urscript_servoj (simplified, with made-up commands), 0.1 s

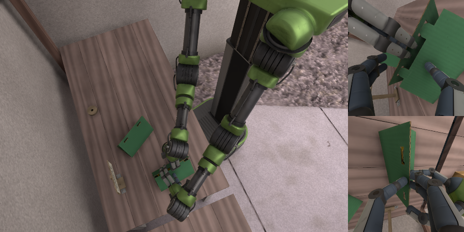R joints -48 37 54 -22 -105 -41, 520 216 970, 15 26 -95, 2 96 27, 0, tips 0 -5 143, 12 9 147, -12 9 147. L joints 19 33 46 18 -107 -105, 553 237 964, -18 -91 -38, -32 42 -85, 80, tips 0 49 145, 12 -48 147, -12 -48 147. Torso joints 763. Base. Camera 639 476 2194, -20 -35 -91, -82 57 -3
right: servoj([-0.8298, 0.6534, 0.9474, -0.3775, -1.8380, -0.7121])
right: rq_move(255)
right: set_thumb([0.000, -0.005, 0.143])
right: set_index([0.012, 0.009, 0.147])
right: set_middle([-0.012, 0.009, 0.147])
left: servoj([0.3376, 0.5758, 0.8079, 0.3076, -1.8712, -1.8389])
left: rq_move(93)
left: set_thumb([0.000, 0.049, 0.145])
left: set_index([0.012, -0.048, 0.147])
left: set_middle([-0.012, -0.048, 0.147])
set_torso([0.763])
set_base([0.000, 0.000, 0.0000])

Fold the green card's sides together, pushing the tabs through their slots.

right: servoj([-0.8402, 0.7135, 0.8150, -0.3764, -1.7906, -0.6908])
right: set_thumb([0.000, -0.003, 0.143])
right: set_index([0.012, -0.005, 0.141])
right: set_middle([-0.012, -0.003, 0.141])
left: servoj([0.3446, 0.5814, 0.8068, 0.3059, -1.8785, -1.8444])
left: rq_move(91)
left: set_thumb([0.000, 0.050, 0.145])
set_base([0.000, 0.000, 0.0002])
